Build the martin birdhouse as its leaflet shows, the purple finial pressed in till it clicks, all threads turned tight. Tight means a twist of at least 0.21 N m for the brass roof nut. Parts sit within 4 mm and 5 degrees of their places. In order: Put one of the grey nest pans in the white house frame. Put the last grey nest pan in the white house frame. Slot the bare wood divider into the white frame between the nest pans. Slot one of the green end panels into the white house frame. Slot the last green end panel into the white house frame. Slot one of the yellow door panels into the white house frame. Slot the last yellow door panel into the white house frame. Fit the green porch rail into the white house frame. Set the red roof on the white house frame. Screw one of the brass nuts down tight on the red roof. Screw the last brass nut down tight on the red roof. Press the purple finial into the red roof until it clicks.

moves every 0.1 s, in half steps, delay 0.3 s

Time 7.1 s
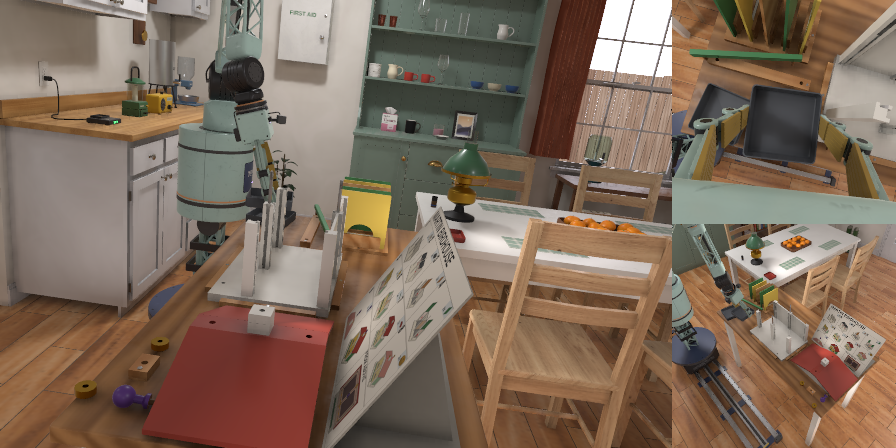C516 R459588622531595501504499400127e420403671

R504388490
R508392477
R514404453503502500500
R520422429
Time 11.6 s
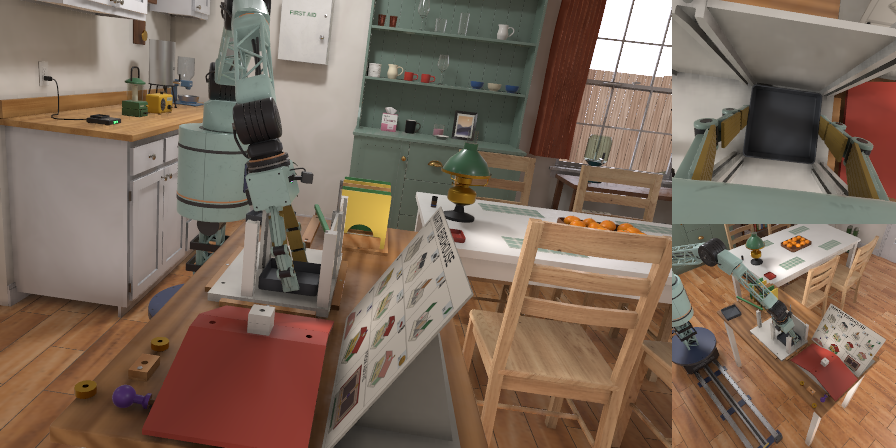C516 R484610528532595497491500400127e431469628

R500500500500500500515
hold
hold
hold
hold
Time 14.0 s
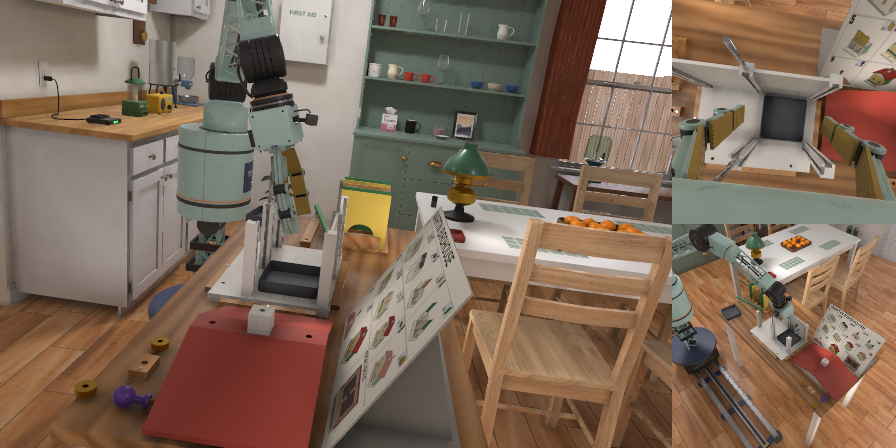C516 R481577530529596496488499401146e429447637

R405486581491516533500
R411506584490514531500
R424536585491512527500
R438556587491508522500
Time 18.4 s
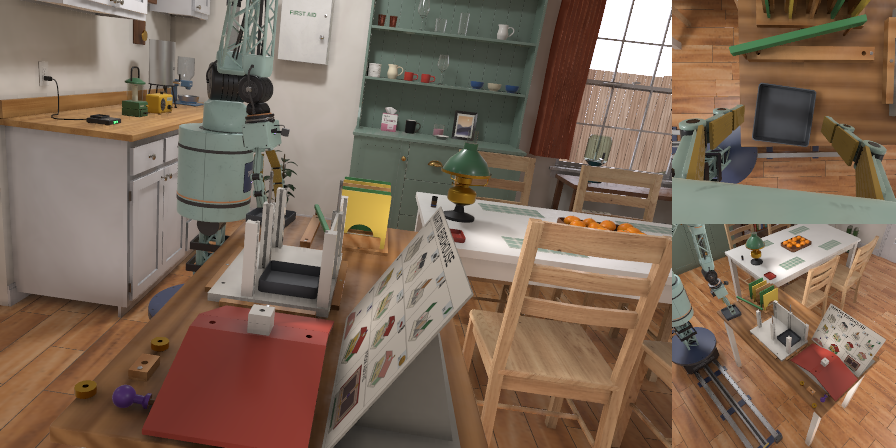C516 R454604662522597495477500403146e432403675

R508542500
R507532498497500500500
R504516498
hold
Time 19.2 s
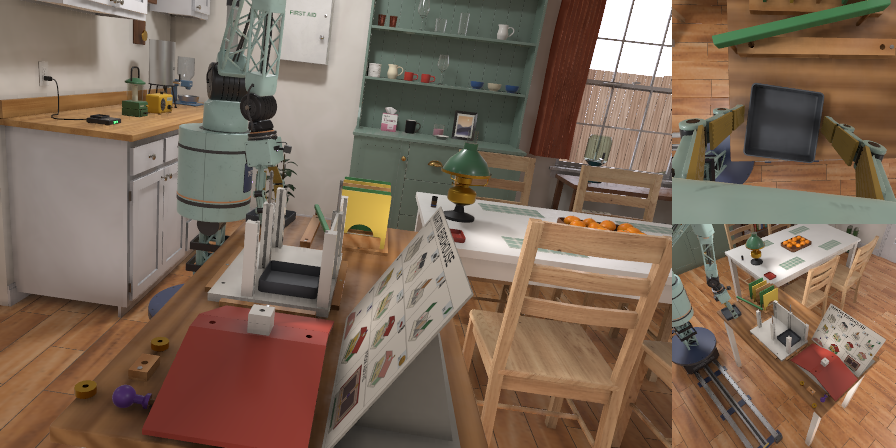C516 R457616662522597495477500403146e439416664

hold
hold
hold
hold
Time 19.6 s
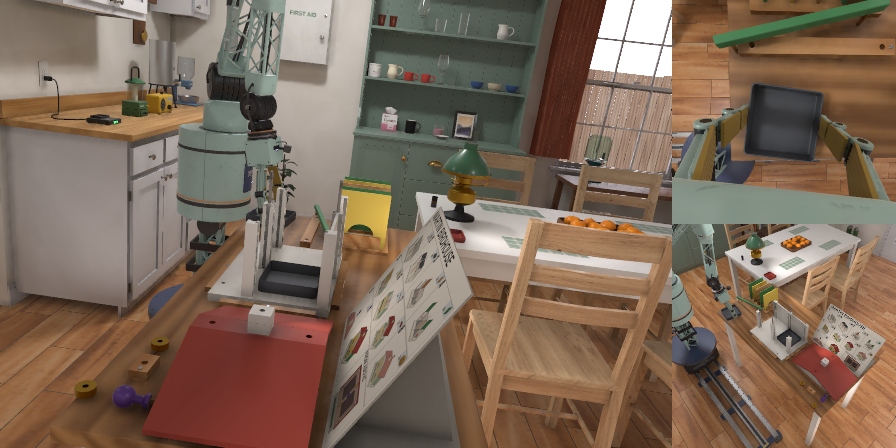C516 R456616662522597495477500403127e439415664

hold
R501494499
R501486496
R500470492
R497456483497500503500
R492444465493500504500
R487438444490500507500
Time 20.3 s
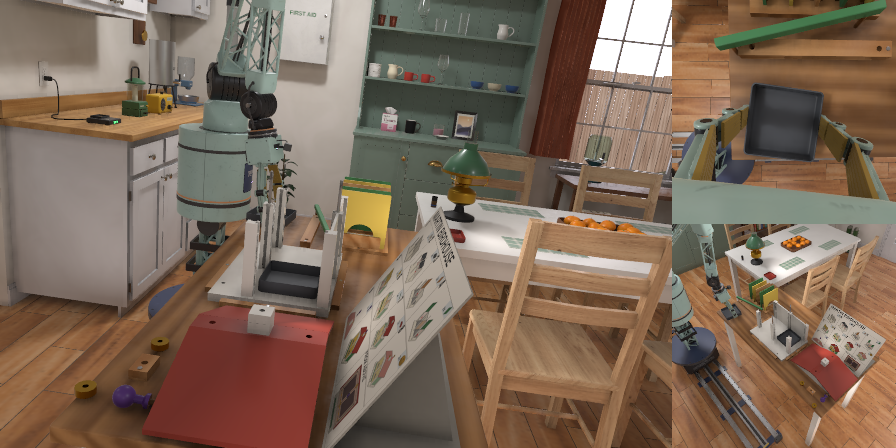C516 R457614661522597495477500403127e439414665

R480436421488500513500
R477438410485502516500
R483448424488502513500
R490458444490502510500
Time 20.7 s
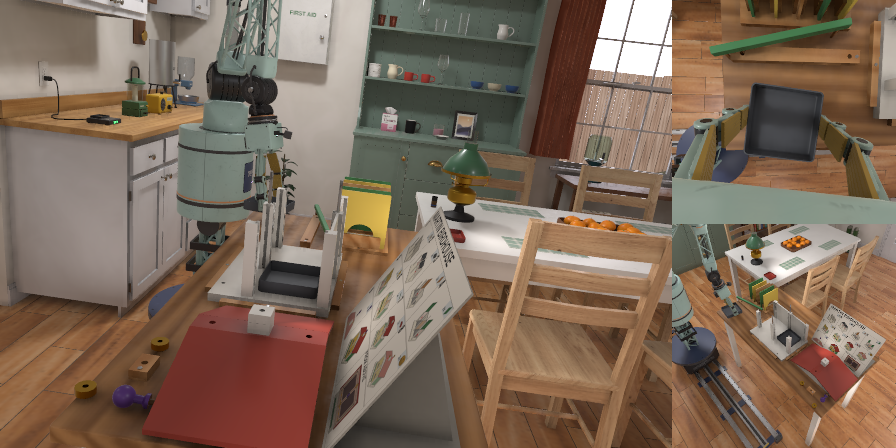C516 R454602653518598490478494403127e434404674

R496462455493502507500
R494468459493502507500
R492468462495502506500
R493466461495500506500
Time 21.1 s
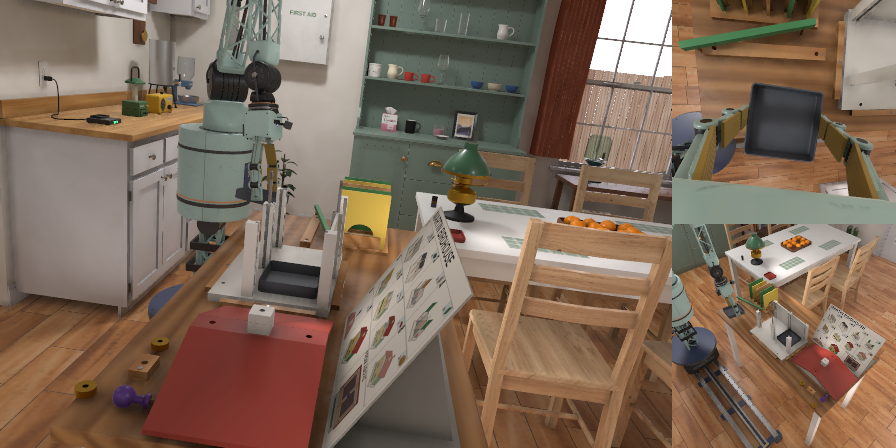C516 R451594640510598483478486404127e431397682

R495464465497500506500
R498452455497502506500
R497450456499502504500
R496452463500502506500
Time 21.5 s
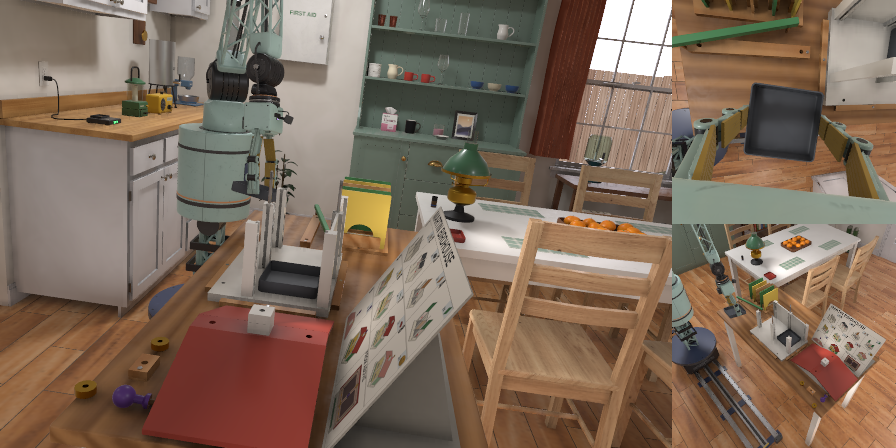C516 R449587632507597479478481404127e430394685

R504436446499500504500
R514418439502500504500
R531416425506498500500
R549434412506498497500
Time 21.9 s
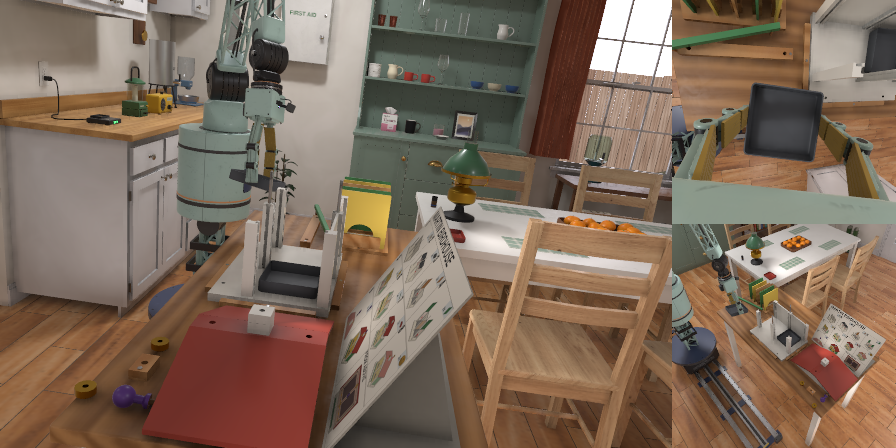C516 R449578624503598479477480405127e427390690

R562460399508496494500
R567480396508494491500
R571498391508492488500
R574504394505492486500
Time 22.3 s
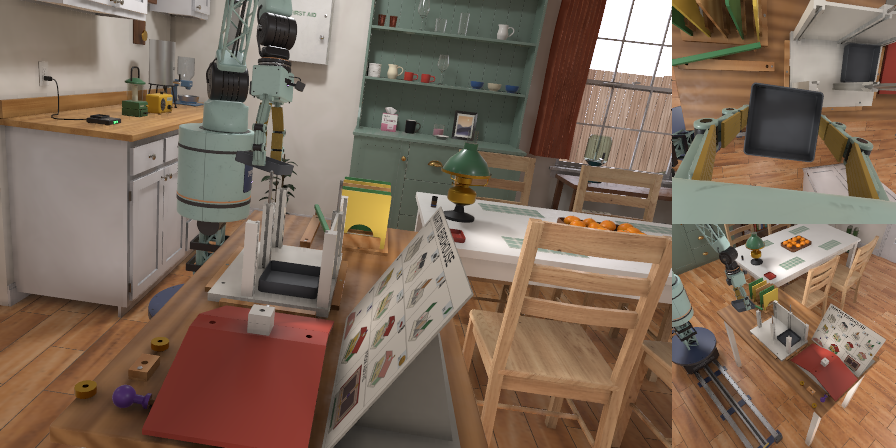C516 R456562608503599484478485404127e425388693

R577508397504490484500
R582512401504490481500
R575522414504490481500
R563530433502492483500
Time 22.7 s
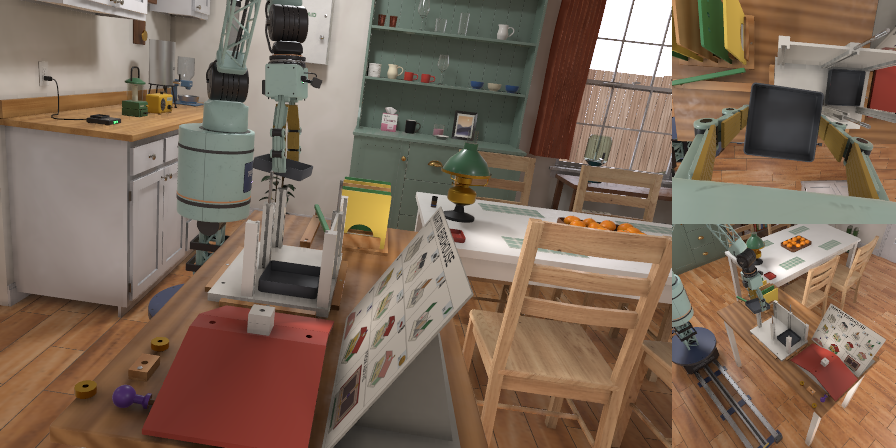C516 R471561587509599493483495402127e430399679

R541530456500494486500
R523522475
R510514490497498494500
R503508497497500497500
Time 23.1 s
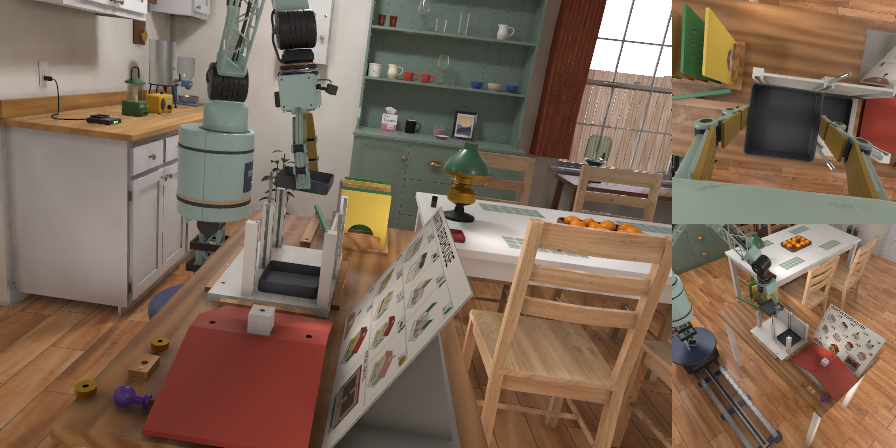C516 R485564570519598499490501401127e434414664

hold
hold
hold
R499520499
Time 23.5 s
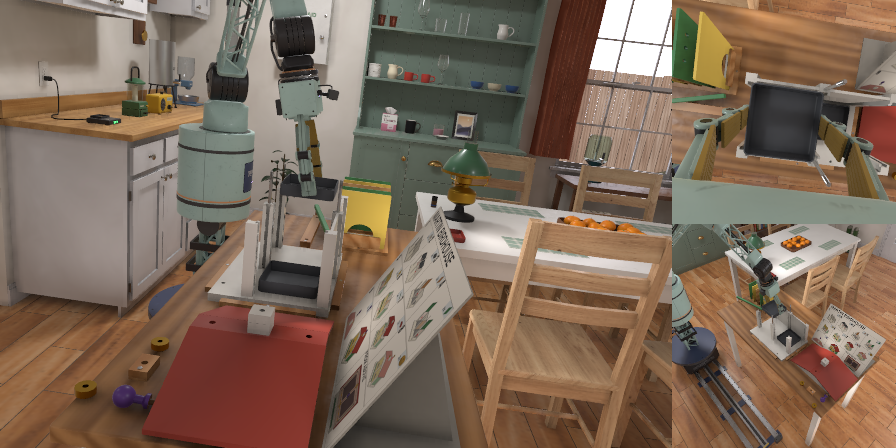C516 R487567568522597498491500400127e435417661

R499540499
R499568499
R499582501
R499596499499500499500
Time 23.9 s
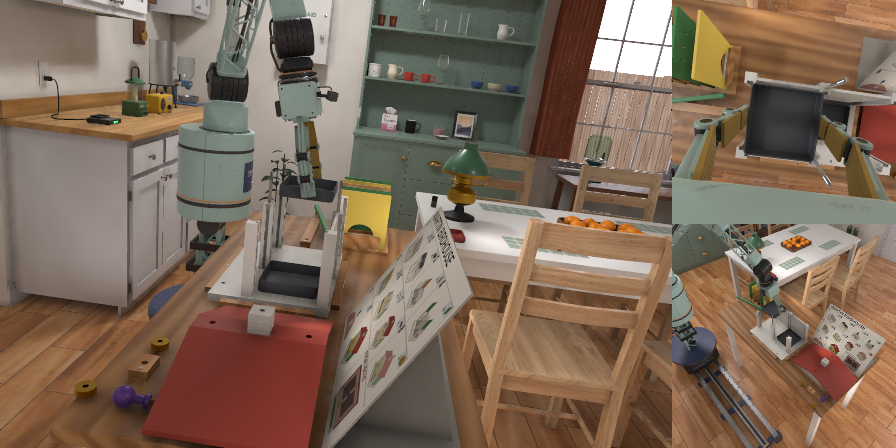C516 R487569568522597498491500400127e435418661

R500600500
R500602500
R499598501
R499582501
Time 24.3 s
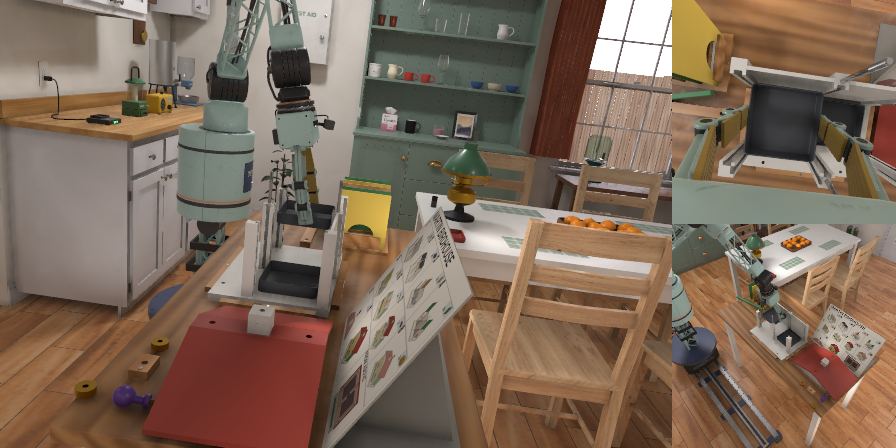C516 R487587568523597499491501400127e437426654

R500562500
R500542500
R500532500
R499518501
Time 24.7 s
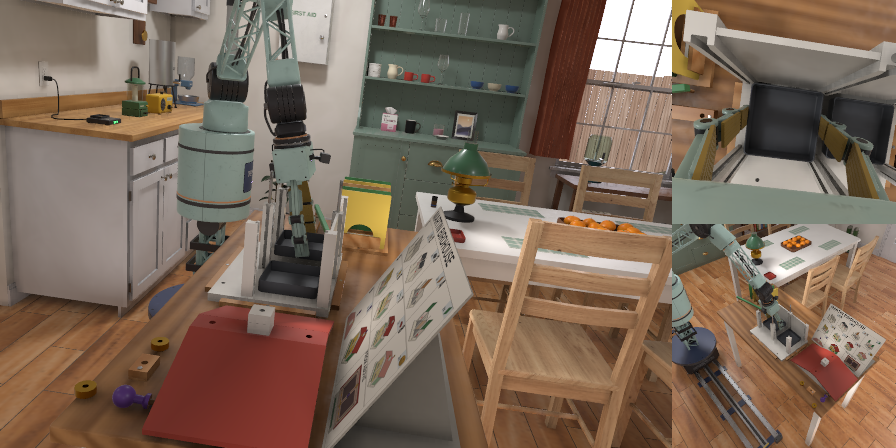C516 R487606568523597499491501400127e439437647

hold
hold
R500500500500500500515
R500500500
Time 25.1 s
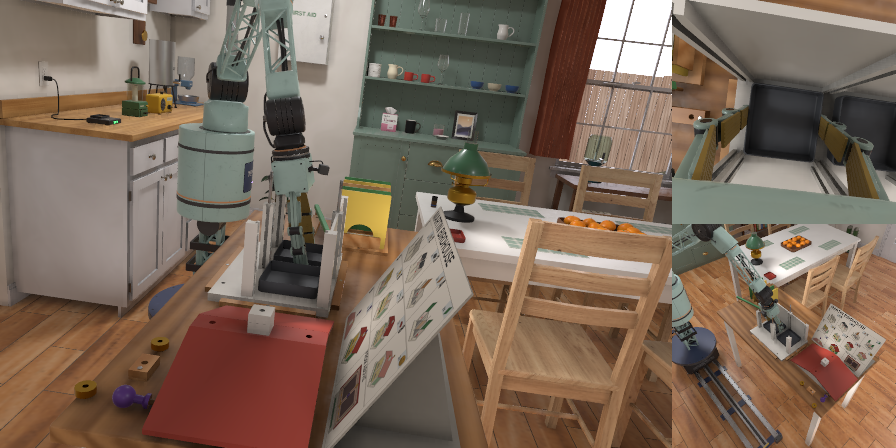C516 R487611568523597498491500400127e440441644

hold
hold
hold
hold
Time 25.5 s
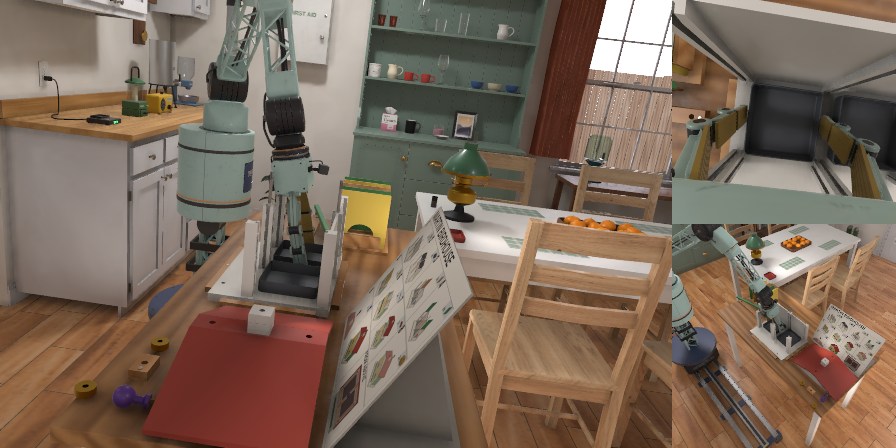C516 R487611568523597498491500400142e440441644

R500482500
R500460500
R500430500
R500412500
R500398500
R501392501501500501460
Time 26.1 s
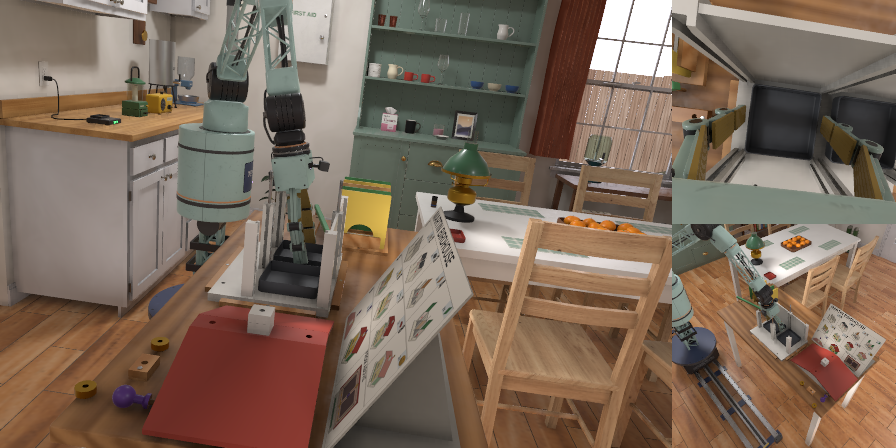C516 R487608568523597497491500400142e440439646

R506396514503498500460
R512402531501498499460
R520428560501500496460
R530456585501500493460
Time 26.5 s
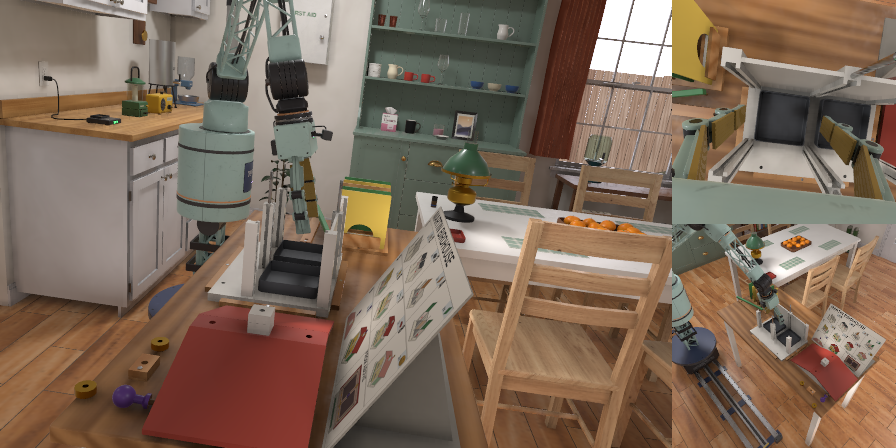C516 R487588568523597497491499400142e437427654

R536476599501500493460
R536482602503500491460
R537484603503498491460
R536484602503498491460
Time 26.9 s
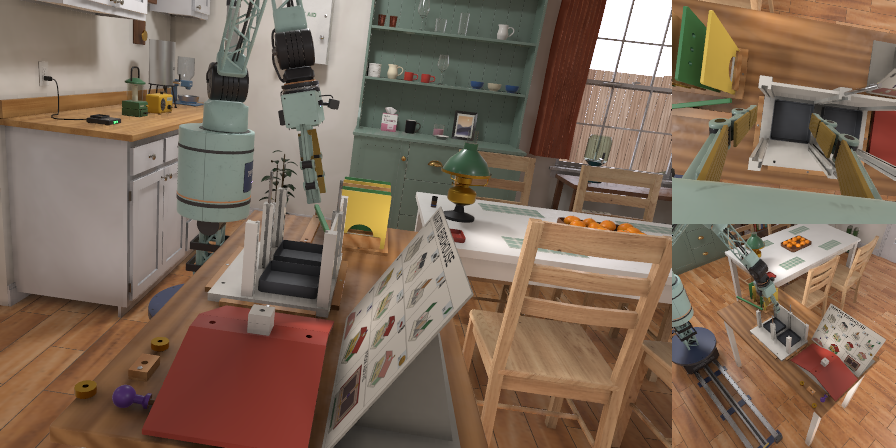C516 R491572579526597497491499400097e436413665

R536484605503498491467
R536484605503500491500
R537484603504500490500
R537484603505498491500
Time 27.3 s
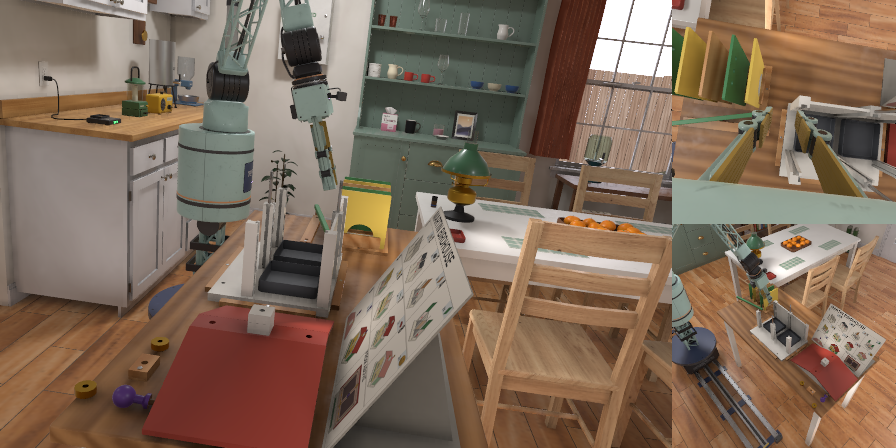C516 R498569600531595495491498400039e438403678

R536484602504498493500
R536488596503498491500
R534496584503498491500
R530510564
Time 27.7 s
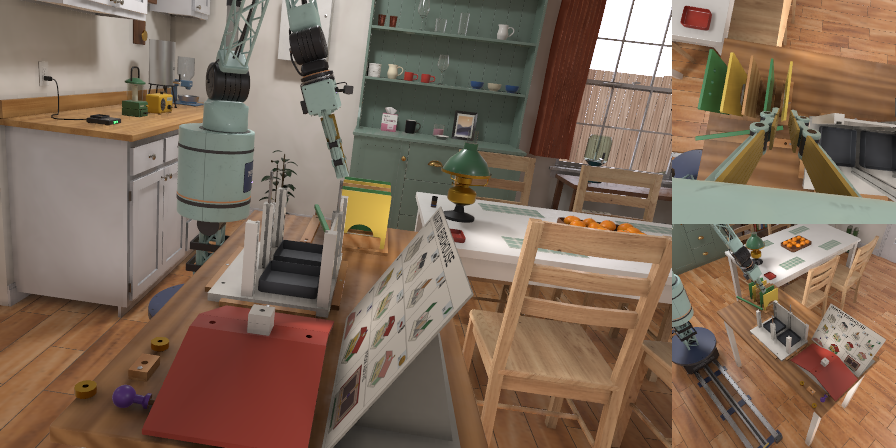C516 R506565622537593495490498400020e440394690

R527522536504498496500
R519526515
R510518501
hold
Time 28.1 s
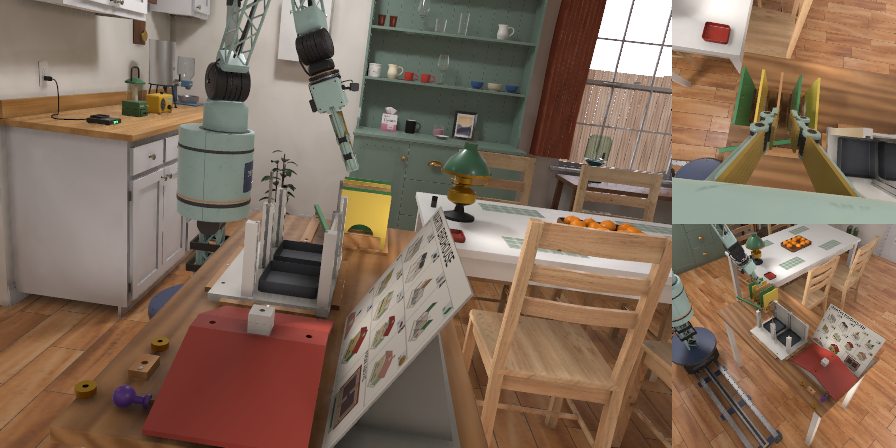C516 R513564639541591494490498400020e442390699

R500500500
hold
hold
hold
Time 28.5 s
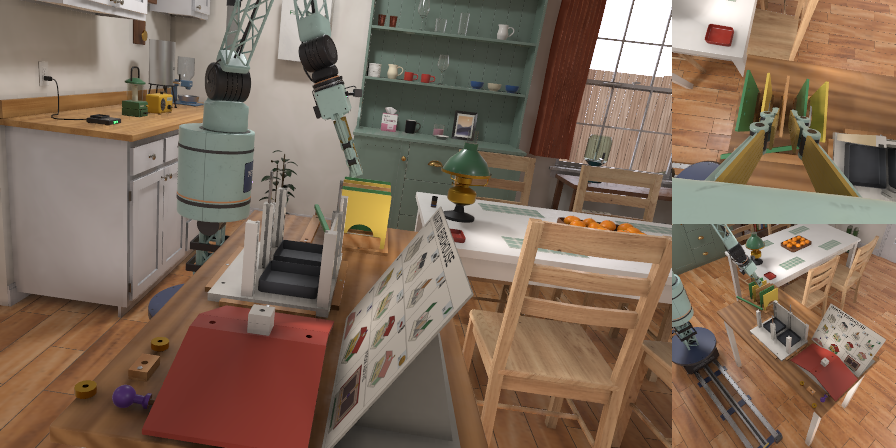C516 R516567641542591496491500400020e445392698

R507518498
R516536498
R524552498
R525552499
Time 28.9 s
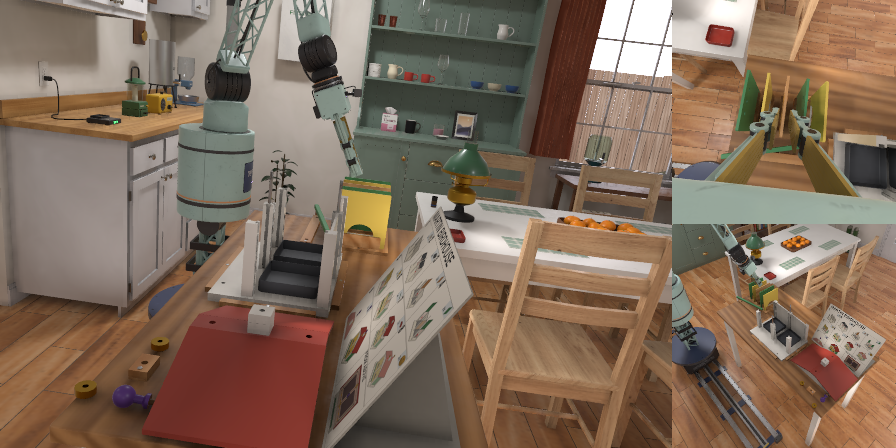C516 R516567641542591496491500400020e445392697

R520546499
R516534498
R508516500
hold
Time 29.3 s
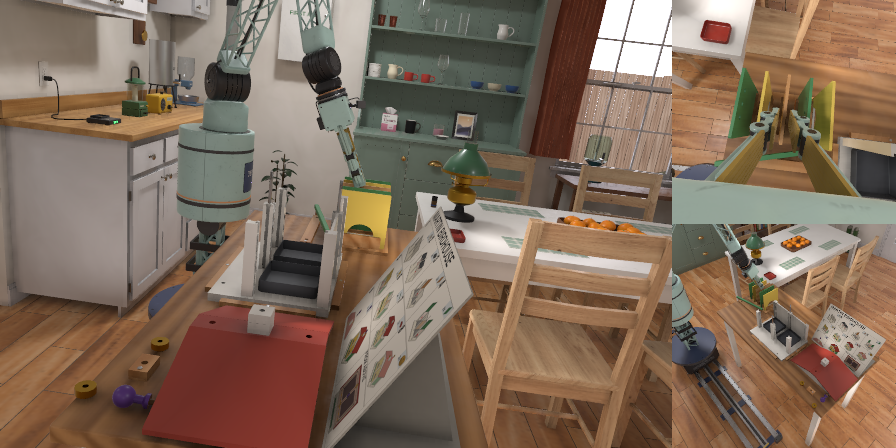C516 R520577640542591497491500400020e451398692

hold
R500498500500500500479
hold
hold
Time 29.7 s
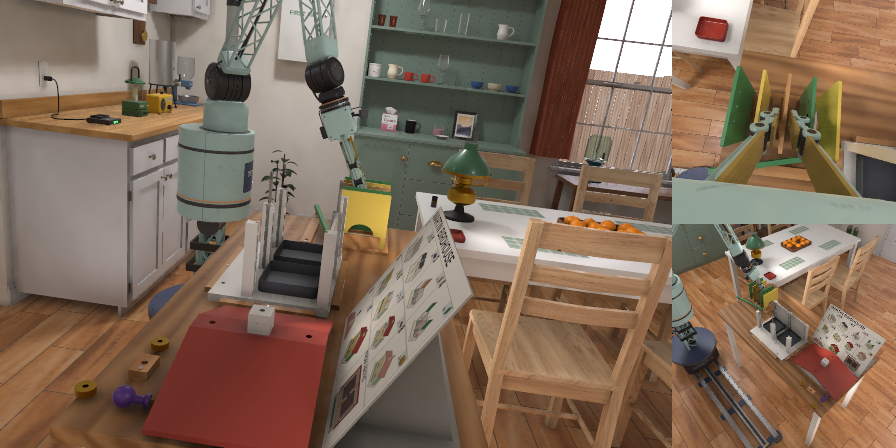C516 R522581640542591496491500400020e454401689

hold
hold
hold
hold
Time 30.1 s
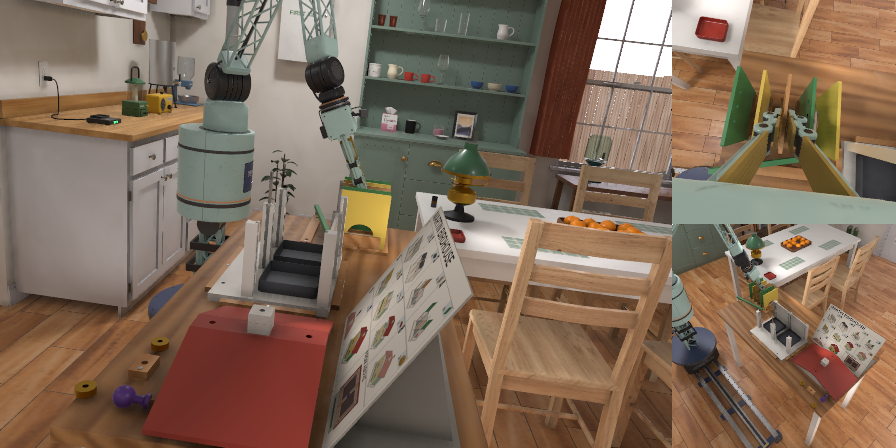C516 R522581640542591496491500400005e454401690

hold
R500482500
R500458500
R500426500
R500404500
R500390500
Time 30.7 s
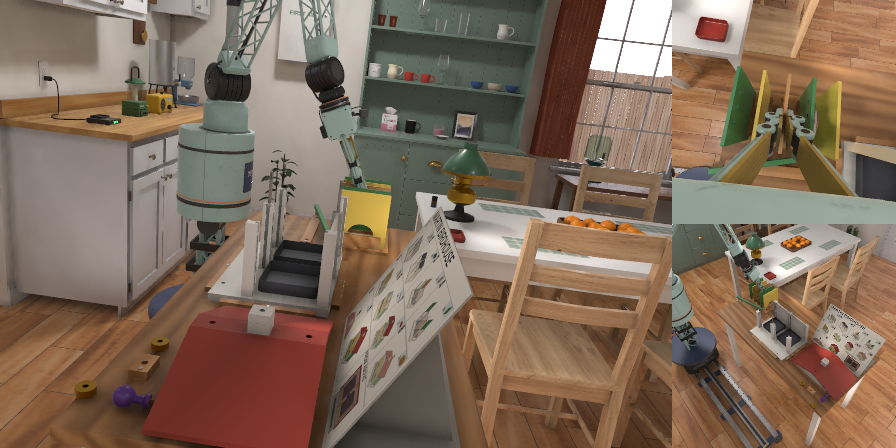C516 R522580640542591496491500400005e453400690

R499388499
R497388492
R492390482
R480406457
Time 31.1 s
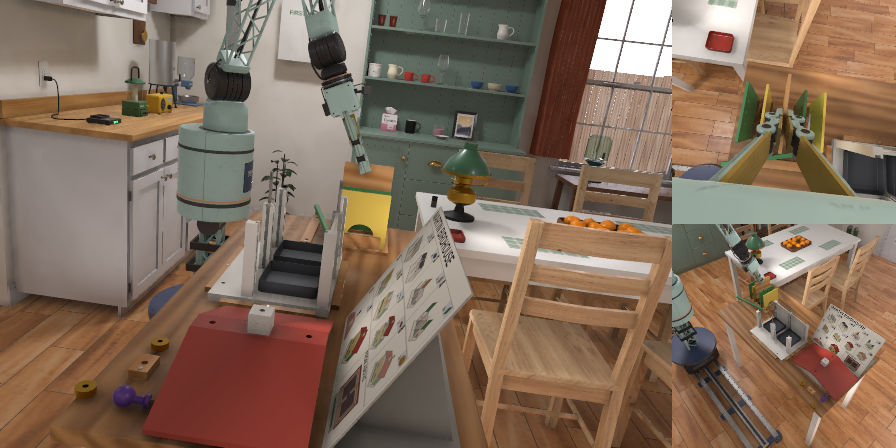C516 R522562640542591496491500400005e446390701

R471426432
R463450408
R457464400
R455474395
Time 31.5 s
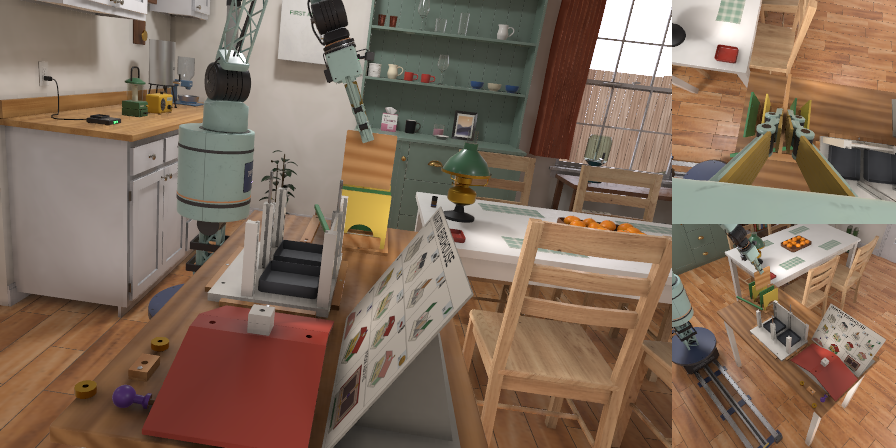C516 R520540636541591496491499400005e437382711

R454474397
R454474397
R454472397
R454474397
